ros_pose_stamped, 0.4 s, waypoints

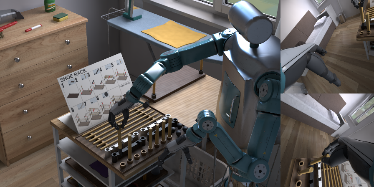R 619 2 212, 1 0 -100, 100 -3 1, 7, tips 15 36 124, 24 56 125, 7 60 126. L 444 311 233, 0 0 -100, -100 0 0, 96, tips 15 12 123, 21 -106 124, 4 -106 125. Base. Camera 811 1601 1362, -15 -84 -52, -98 17 0
right_pose: {position: {x: 0.6192, y: 0.0017, z: 0.2124}, orientation: {x: 0.716, y: 0.698, z: 0.002, w: 0.002}}
right_gripper: {position: 0.0073}
right_thumb: {thumb_x: 0.0153, thumb_y: 0.0356, thumb_z: 0.1241}
right_index: {index_x: 0.0239, index_y: 0.0557, index_z: 0.1252}
right_middle: {middle_x: 0.0068, middle_y: 0.0601, middle_z: 0.1255}
left_pose: {position: {x: 0.4435, y: 0.3110, z: 0.2335}, orientation: {x: 0.707, y: -0.707, z: 0.000, w: 0.000}}
left_gripper: {position: 0.0960}
left_thumb: {thumb_x: 0.0152, thumb_y: 0.0120, thumb_z: 0.1231}
left_index: {index_x: 0.0212, index_y: -0.1057, index_z: 0.1242}
left_middle: {middle_x: 0.0041, middle_y: -0.1062, middle_z: 0.1253}
base: {forward: 0.0000, left: 0.0000, turn_left: 0.000}

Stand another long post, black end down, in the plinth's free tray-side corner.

right_pose: {position: {x: 0.5718, y: -0.1491, z: 0.2376}, orientation: {x: 0.738, y: 0.675, z: -0.001, w: 0.001}}
right_gripper: {position: 0.0000}
right_thumb: {thumb_x: 0.0162, thumb_y: 0.0451, thumb_z: 0.1213}
right_index: {index_x: 0.0229, index_y: 0.0514, index_z: 0.1237}
right_middle: {middle_x: 0.0065, middle_y: 0.0542, middle_z: 0.1233}
left_pose: {position: {x: 0.4434, y: 0.3106, z: 0.2336}, orientation: {x: 0.707, y: -0.707, z: 0.000, w: 0.000}}
base: {forward: 0.0001, left: 0.0001, turn_left: 0.000}
